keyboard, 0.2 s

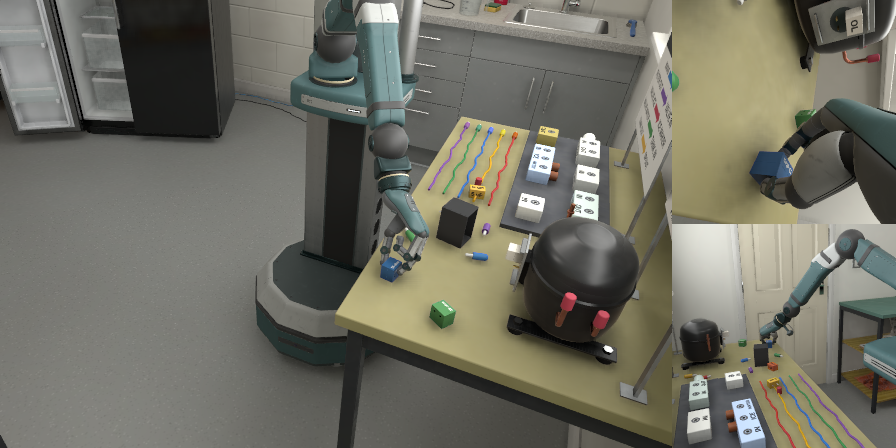R 143 616 773, -36 85 -38, 73 0 -69, 11, tips 15 29 125, 15 67 125, 6 44 70. Base. Camera 643, 3 57 82, 100 -5 0

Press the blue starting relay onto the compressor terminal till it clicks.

> a1 s1 i5 e7 l6 x11
